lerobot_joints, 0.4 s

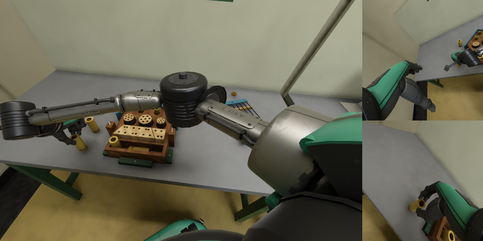R joints 83 -5 -91 70 41 -86 92, 532 134 81, 0 0 -100, 97 -24 0, 23, tips 15 28 124, 24 67 125, 6 66 125, -10 42 57, -22 41 52. L joints 107 85 -61 117 94 -91 24, 410 331 396, 0 0 -100, -99 16 0, 96, tips 15 12 123, 21 -106 124, 4 -106 125, -13 -107 122, -28 -104 102. Torso joints 271. Base. Head -28 43. Camera 114 -39 504, 58 -34 -74, -46 -88 5
{"right_j1.pos": 83.0, "right_j2.pos": -5.3, "right_j3.pos": -91.3, "right_j4.pos": 69.8, "right_j5.pos": 41.3, "right_j6.pos": -86.4, "right_j7.pos": 92.5, "right_grip.pos": 24, "right_thumb_x.pos": 15.0, "right_thumb_y.pos": 28.4, "right_thumb_z.pos": 123.9, "right_index_x.pos": 23.9, "right_index_y.pos": 66.8, "right_index_z.pos": 125.4, "right_middle_x.pos": 6.2, "right_middle_y.pos": 66.3, "right_middle_z.pos": 125.0, "right_ring_x.pos": -9.8, "right_ring_y.pos": 41.9, "right_ring_z.pos": 57.3, "right_little_x.pos": -21.9, "right_little_y.pos": 41.5, "right_little_z.pos": 51.9, "left_j1.pos": 107.1, "left_j2.pos": 84.5, "left_j3.pos": -61.3, "left_j4.pos": 116.8, "left_j5.pos": 94.4, "left_j6.pos": -91.3, "left_j7.pos": 24.5, "left_grip.pos": 100, "left_thumb_x.pos": 15.1, "left_thumb_y.pos": 12.0, "left_thumb_z.pos": 123.1, "left_index_x.pos": 21.1, "left_index_y.pos": -105.7, "left_index_z.pos": 124.2, "left_middle_x.pos": 4.0, "left_middle_y.pos": -106.2, "left_middle_z.pos": 125.3, "left_ring_x.pos": -12.5, "left_ring_y.pos": -106.9, "left_ring_z.pos": 121.5, "left_little_x.pos": -28.1, "left_little_y.pos": -104.4, "left_little_z.pos": 102.2, "t1.pos": 271.2, "forward.pos": 0.0, "left.pos": 0.0, "turn_left.pos": 0.0, "pan.pos": -27.8, "tilt.pos": 43.0}

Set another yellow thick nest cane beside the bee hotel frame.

{"right_j1.pos": 90.7, "right_j2.pos": -2.9, "right_j3.pos": -86.2, "right_j4.pos": 75.6, "right_j5.pos": 47.5, "right_j6.pos": -93.6, "right_j7.pos": 90.2, "right_grip.pos": 9, "right_thumb_x.pos": 16.0, "right_thumb_y.pos": 37.7, "right_thumb_z.pos": 122.1, "right_index_x.pos": 22.9, "right_index_y.pos": 61.2, "right_index_z.pos": 123.8, "right_middle_x.pos": 6.2, "right_middle_y.pos": 61.2, "right_middle_z.pos": 122.9, "right_ring_x.pos": -10.3, "right_ring_y.pos": 42.5, "right_ring_z.pos": 56.8, "right_little_x.pos": -21.6, "right_little_y.pos": 41.4, "right_little_z.pos": 51.9, "left_j1.pos": 107.1, "left_j2.pos": 84.5, "left_j3.pos": -61.3, "left_j4.pos": 116.8, "left_j5.pos": 94.4, "left_j6.pos": -91.3, "left_j7.pos": 24.5, "left_grip.pos": 100, "left_thumb_x.pos": 15.1, "left_thumb_y.pos": 12.0, "left_thumb_z.pos": 123.1, "left_index_x.pos": 21.1, "left_index_y.pos": -105.7, "left_index_z.pos": 124.2, "left_middle_x.pos": 4.0, "left_middle_y.pos": -106.2, "left_middle_z.pos": 125.3, "left_ring_x.pos": -12.5, "left_ring_y.pos": -106.9, "left_ring_z.pos": 121.5, "left_little_x.pos": -28.1, "left_little_y.pos": -104.4, "left_little_z.pos": 102.2, "t1.pos": 271.2, "forward.pos": 0.0, "left.pos": -0.1, "turn_left.pos": 0.0, "pan.pos": -27.8, "tilt.pos": 42.9}
